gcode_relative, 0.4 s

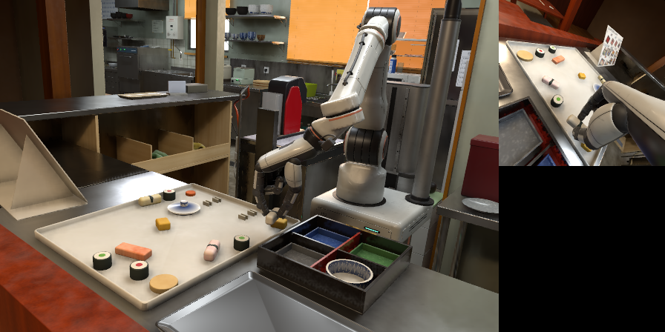R 497 -29 1011, 1 -1 -100, 40 -91 1, 6, tips 21 48 176, 23 88 178, 9 62 94, -14 59 84, -31 58 76. Base. Camera 1295 524 1407, -75 -60 -28, -64 77 5

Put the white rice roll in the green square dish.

G91 G1 X-18.8 Y90.1 Z17.7 A0.1 B-0.1 C-7.9 S0.0
M100 (thumb) -1.0 -0.4 0.3
